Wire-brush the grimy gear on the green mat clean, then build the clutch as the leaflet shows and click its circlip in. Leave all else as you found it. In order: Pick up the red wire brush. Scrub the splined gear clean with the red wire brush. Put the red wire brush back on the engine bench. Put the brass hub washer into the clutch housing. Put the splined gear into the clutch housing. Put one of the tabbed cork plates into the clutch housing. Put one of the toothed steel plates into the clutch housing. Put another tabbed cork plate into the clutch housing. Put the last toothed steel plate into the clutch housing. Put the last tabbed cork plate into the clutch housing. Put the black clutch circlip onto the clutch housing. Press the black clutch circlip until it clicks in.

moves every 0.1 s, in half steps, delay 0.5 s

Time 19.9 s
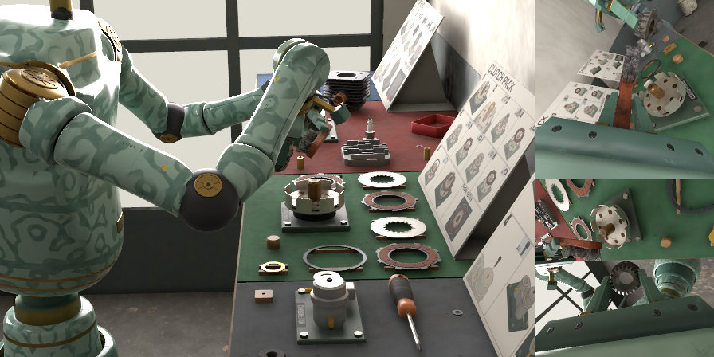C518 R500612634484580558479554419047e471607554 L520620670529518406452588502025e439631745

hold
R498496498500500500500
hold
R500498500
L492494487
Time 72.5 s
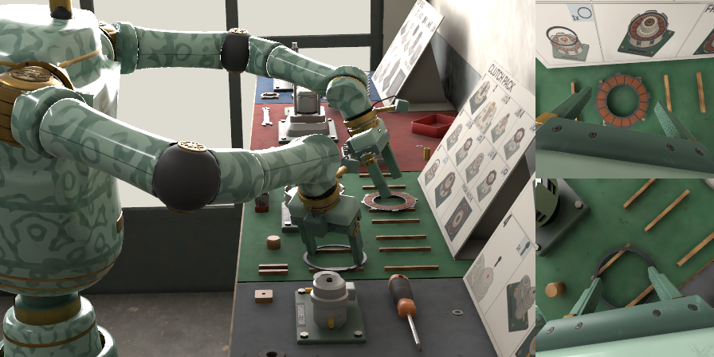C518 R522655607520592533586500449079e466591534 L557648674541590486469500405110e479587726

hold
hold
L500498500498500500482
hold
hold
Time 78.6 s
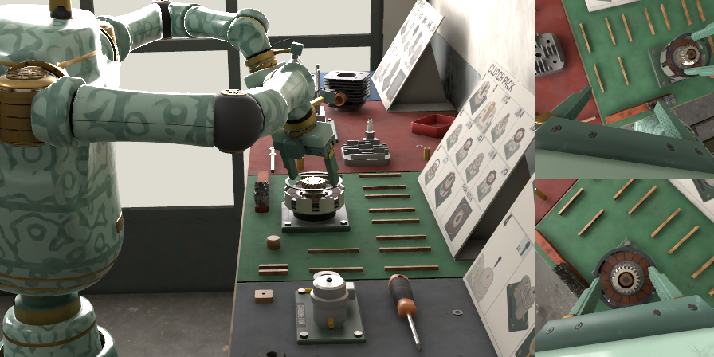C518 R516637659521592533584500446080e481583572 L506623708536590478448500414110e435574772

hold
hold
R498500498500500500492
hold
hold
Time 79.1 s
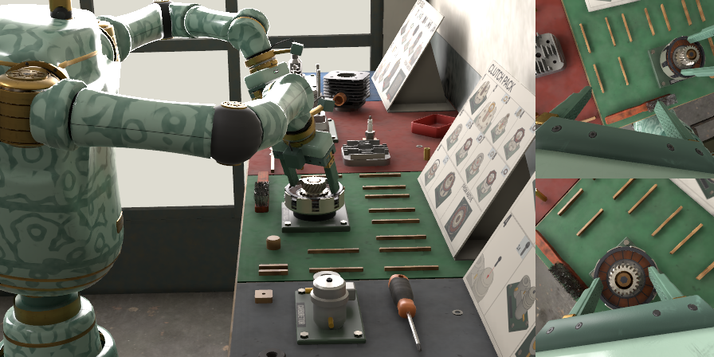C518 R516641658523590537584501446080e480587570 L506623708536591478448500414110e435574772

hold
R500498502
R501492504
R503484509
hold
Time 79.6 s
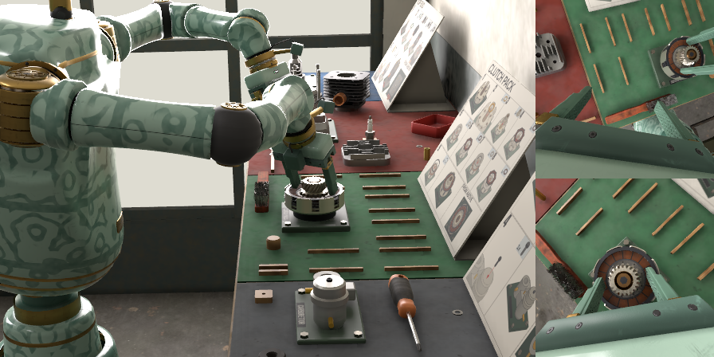C518 R516641658523590537584501446072e480587570 L506623708536591478448500414110e435574772

hold
R500498500
hold
R498498500500500500518
hold
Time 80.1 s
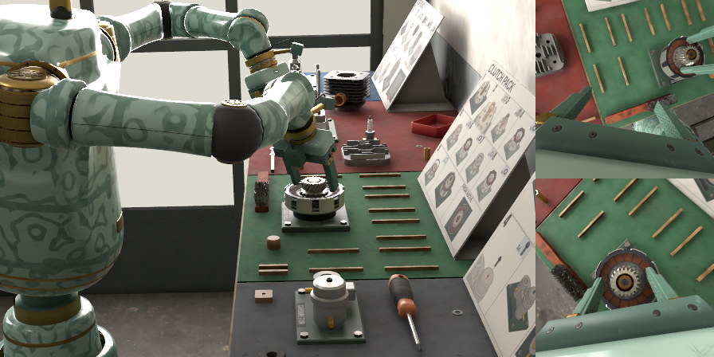C518 R517639659523590537584501446072e480586571 L506623708536591478448500414110e435574772

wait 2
R500500500
R500504500
R500508500
R498512500
R498514500
R498520500
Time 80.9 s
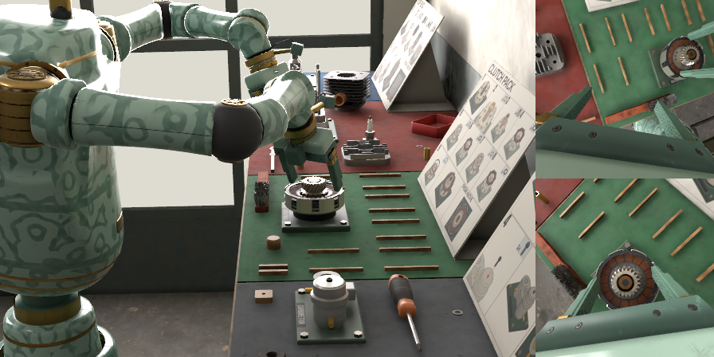C518 R517639659523590537584501446090e480586571 L506623708536591478448500414110e435574772

R498526500
R498526500
R498528500
hold
R498524500
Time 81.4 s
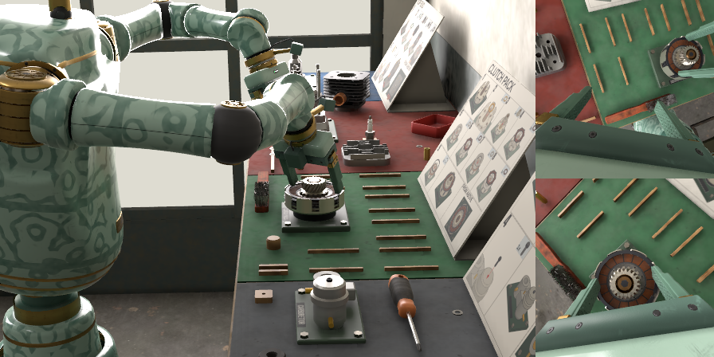C518 R517641659524590537584500446090e480587571 L506623708537590478448500414110e435574772

R498516500
R498504500
R498496500
R498490500
R498488500
hold
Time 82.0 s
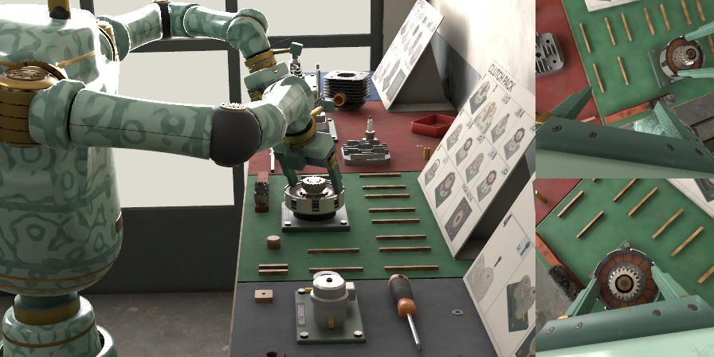C518 R517641659524590537584500446090e480587571 L506623708536590478448500414110e435574772

hold
hold
R500498500500500500483
hold
hold
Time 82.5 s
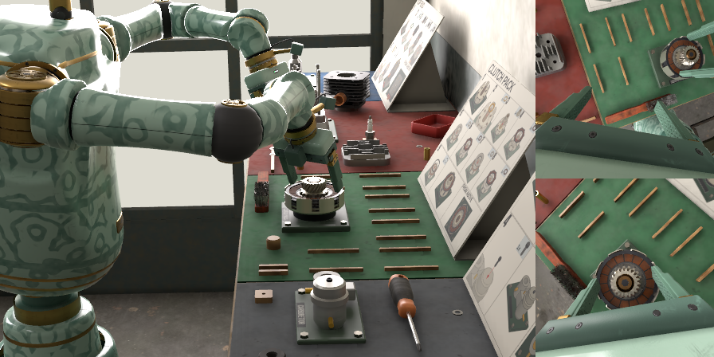C518 R517640659523590537584501446090e480586571 L506623708536590478448500414110e435574772

R498500500
R498504500
R496512497
R496514497
R498508498
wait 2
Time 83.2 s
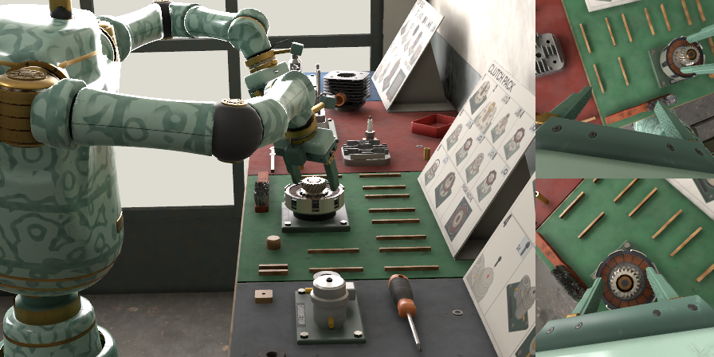C518 R517640659523590537584501446073e480586571 L506623708536591478448500414110e435574772

R500502498500500500509
hold
R498502500
hold
R498500500
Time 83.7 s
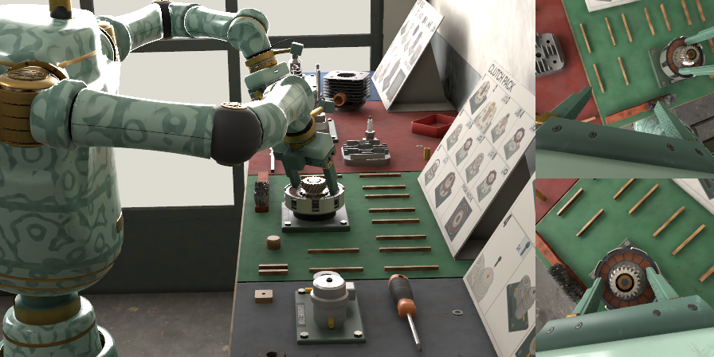C518 R516641659523590537584501446073e480587571 L506623708536590478448500414110e435574772

R498498500
R498496500
hold
hold
R498496500500500502493
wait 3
R500480498
R499444496
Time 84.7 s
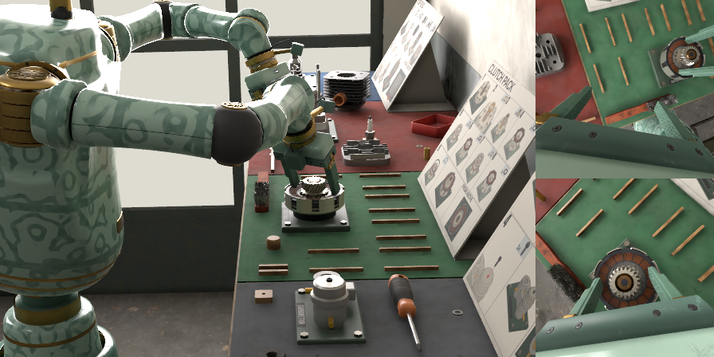C518 R517641659523590537584501446077e480587571 L506623708536591478448500414110e435574772

R493428481500506500500
R486444455500514500500
R482466433500520500500
R479480414500524500500
R476488407498528500500
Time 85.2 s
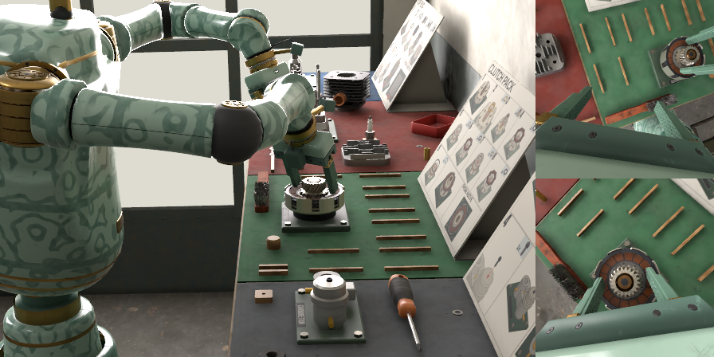C518 R517638659522590537584501446072e480584570 L506623708536591478448500414110e435574772

R476490405498528502500
R476490405498528502500
R476490405500528500500
R474490405500528500500
R474490405498528502500
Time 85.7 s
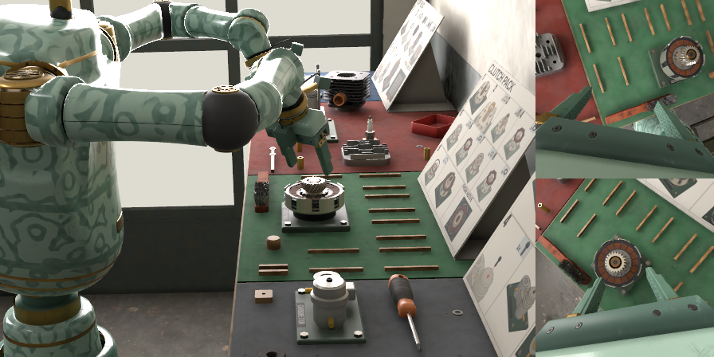C518 R512627643529590533574501433072e477577553 L506623708536590478448500414110e435574772

R479492426498522502500
R490496462
hold
hold
hold
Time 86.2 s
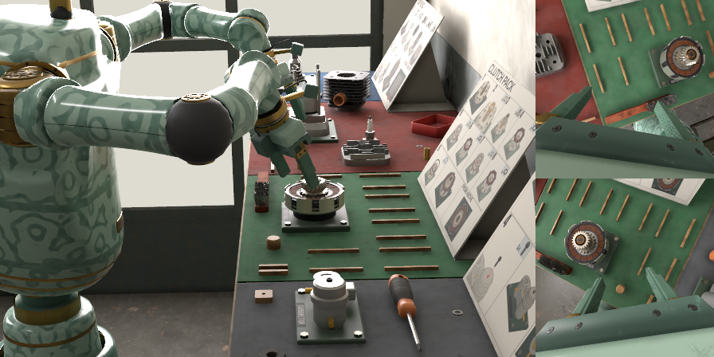C518 R506624618536590524555501416072e467575533 L506623708536590478448500414110e435574772

hold
hold
hold
hold
hold
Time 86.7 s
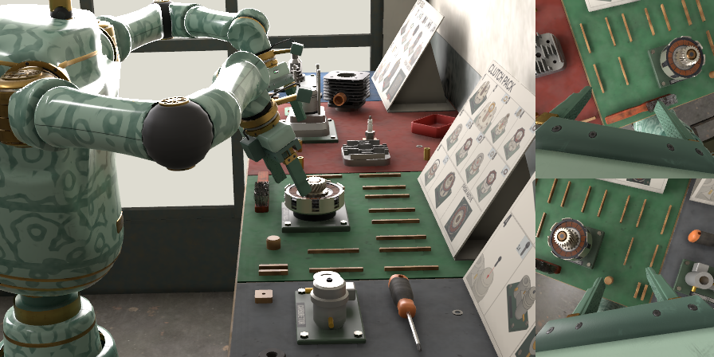C518 R504623611537590521549500413072e464575530 L506623708536591478448500414110e435574772

hold
hold
hold
hold
hold
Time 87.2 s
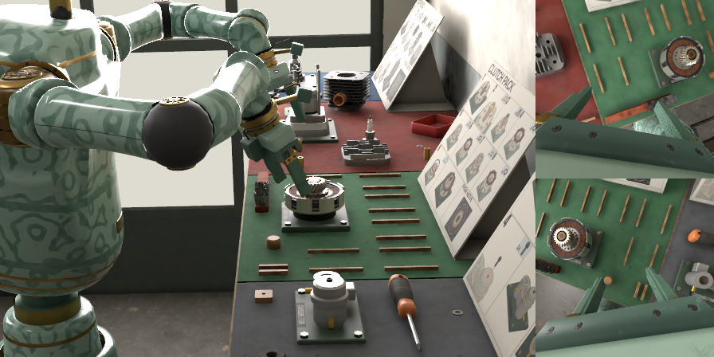C518 R504623611537591521549500413072e464575530 L506623708536591478448500414110e435574772

hold
hold
hold
hold
hold
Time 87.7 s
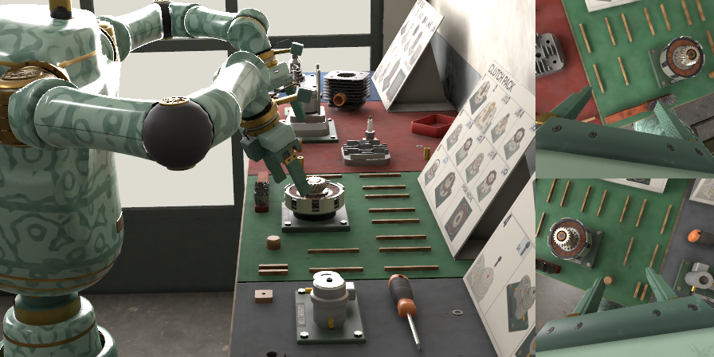C518 R504623611537591521549500413072e464575530 L506623708536591478448500414110e435574772

done
